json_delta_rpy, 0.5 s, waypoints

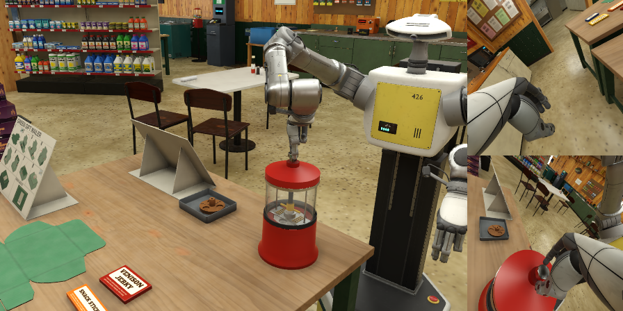R 589 -167 353, 0 1 -100, -82 -57 0, 23, tips 14 23 134, 17 78 136, 7 47 80, -11 43 71. L 600 275 204, 0 0 -100, -99 -17 0, 30, tips 15 -27 134, 25 -73 135, 7 -74 135, -11 -44 71. Base. Camera 1569 411 794, -72 -59 -37, -64 77 0

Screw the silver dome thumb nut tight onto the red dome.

{"right": {"position": {"x": 0.5, "y": -0.2, "z": 1.6}, "rotation": {"roll": -0.6, "pitch": 0.3, "yaw": 61.3}, "thumb": {"thumb_x": -0.2, "thumb_y": 0.0, "thumb_z": 0.0}, "index": {"index_x": -0.3, "index_y": -0.6, "index_z": 0.0}, "middle": {"middle_x": 0.1, "middle_y": 0.1, "middle_z": 0.3}, "ring": {"ring_x": 0.0, "ring_y": -0.1, "ring_z": 0.2}}, "left": {"position": {"x": -0.3, "y": 0.1, "z": 0.0}, "thumb": {"thumb_x": -0.1, "thumb_y": 0.7, "thumb_z": -0.7}, "index": {"index_x": 0.5, "index_y": 0.8, "index_z": 0.0}, "middle": {"middle_x": 0.0, "middle_y": 0.1, "middle_z": -0.1}, "ring": {"ring_x": 0.0, "ring_y": 0.0, "ring_z": 0.1}}}
